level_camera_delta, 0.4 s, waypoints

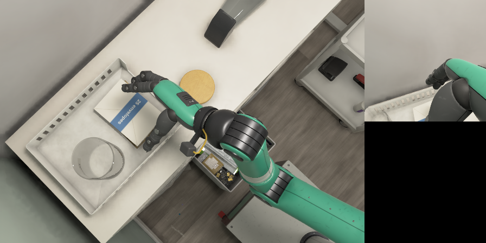R -94 809 139, -66 72 -20, -31 -3 95, 119, tips 21 -14 152, 30 130 154, 6 130 155. Camera 2125, 0 99 15, 100 0 0

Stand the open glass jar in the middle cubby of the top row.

R463512429494507511500t500500500i500500500
